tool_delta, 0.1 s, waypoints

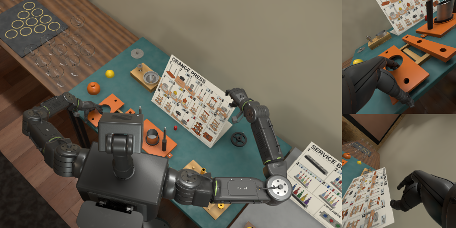R 307 1245 838, -16 91 39, -35 -42 84, 19, tips 12 18 104, 13 61 105, 5 36 62, -8 33 56, -18 33 50. L -333 1604 949, 17 96 -22, -77 0 -63, 81, tips 13 9 104, 20 -87 105, 6 -87 105, -9 -34 55, -18 -33 50. Base. Camera 1622, 4 85 52, 100 -5 0

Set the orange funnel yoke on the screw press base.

R500500500500500500500t500500500i500500500m500500500r500500499l500500499 L500500500501500499500t500497501i500504501m500502500r500500499l500500500 B500500500
